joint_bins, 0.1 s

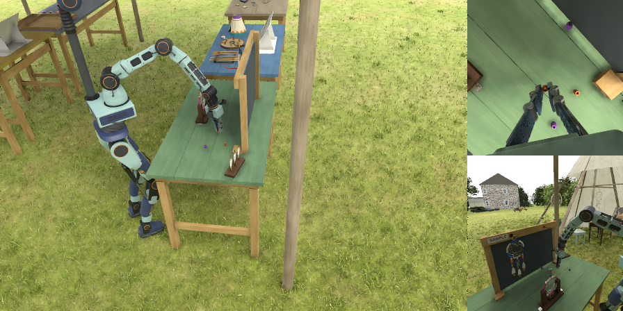R joints 21 60 -18 86 43 35 94, 539 -292 76, 17 5 -98, 35 -94 1, 14. Torso joints 404. Base. Camera -334 -1994 1360, 39 68 -62, 85 -53 -5

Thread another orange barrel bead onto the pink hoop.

120 118 126 137 126 128 132 16 128 128 128 128
